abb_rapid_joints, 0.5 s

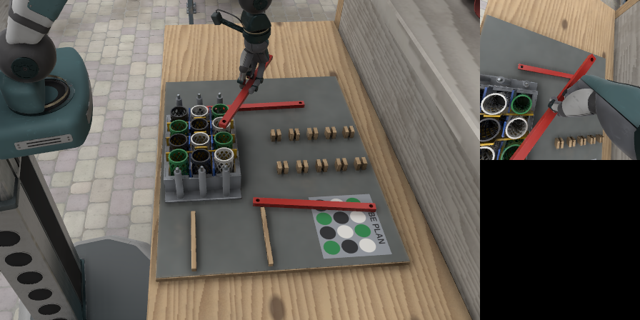R joints -2 30 104 42 -44, 530 4 167, -34 -43 -83, 60 58 -55, 0, tips 35 57 114, 21 42 64, 5 49 120. Torso joints 719. Base. Camera 262 -868 843, 20 67 -71, 96 -26 2
MoveAbsJ [-2.0,29.5,103.6,41.9,-44.4], vmax, fine, tool0;
g_MoveTo 0.0;
Set_thumb [34.6,57.4,114.2];
Set_index [20.9,42.0,63.5];
Set_middle [4.8,49.1,120.3];
Set_torso [718.6];
Set_base [0.0,0.0,0.0];

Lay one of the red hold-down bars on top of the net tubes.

MoveAbsJ [3.5,20.9,118.0,34.6,-70.8], vmax, fine, tool0;
Set_thumb [30.7,60.1,113.1];
Set_index [20.8,41.2,64.1];
Set_middle [4.7,48.2,119.9];
Set_base [-0.2,0.0,0.0];
